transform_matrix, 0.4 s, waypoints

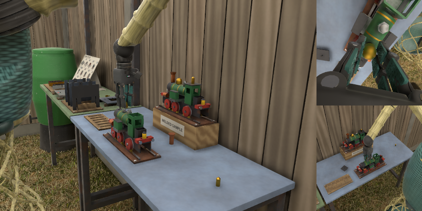R 592 -7 186, 0 0 -100, -100 2 0, 25. Base. Camera -166 -903 484, 71 65 -26, 68 -73 2
matrix: -0.024 -1.000 0.005 0.592 -1.000 0.024 0.001 -0.007 -0.001 -0.005 -1.000 0.186; gripper: 0.025
base: 0.000 0.000 0.000

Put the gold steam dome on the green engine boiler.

matrix: -0.024 -1.000 0.005 0.593 -1.000 0.024 0.002 -0.008 -0.002 -0.005 -1.000 0.177; gripper: 0.014
